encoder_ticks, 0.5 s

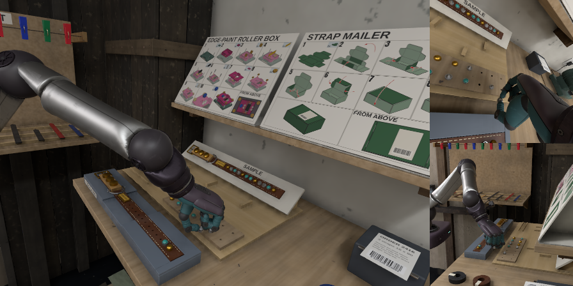R joints -17 44 -74 98 -103 -48 122, 538 -269 43, 1 0 -100, 90 -43 1, 2, tips 17 33 107, 19 57 109, 6 44 65, -10 42 58, -22 41 53. Torso joints 566. Base. Camera 207 -605 402, 69 66 -30, 71 -70 8
1850,2552,1206,3163,878,1500,3436,2,17,33,107,19,57,109,6,44,65,-10,42,58,-22,41,53,566,0,0,2048

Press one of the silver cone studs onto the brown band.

1688,2452,1108,3349,859,1557,3366,0,18,42,102,21,47,103,6,45,63,-10,43,56,-21,41,52,566,0,0,2048
